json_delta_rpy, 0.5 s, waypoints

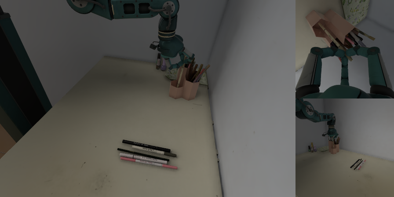R 691 150 173, 57 40 -72, 58 43 70, 5, tips 0 -9 135, 11 6 136, -10 6 137. Camera 653 -484 479, -13 76 -64, 98 21 5

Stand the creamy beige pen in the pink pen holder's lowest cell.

{"arm": {"position": {"x": 4.1, "y": 3.8, "z": -13.7}, "rotation": {"roll": -1.4, "pitch": 1.4, "yaw": -0.3}, "grip": 0.00, "thumb": {"thumb_x": 0.0, "thumb_y": 1.5, "thumb_z": -0.6}, "index": {"index_x": -10.0, "index_y": -3.0, "index_z": -7.9}, "middle": {"middle_x": 7.0, "middle_y": -7.0, "middle_z": -6.0}}}
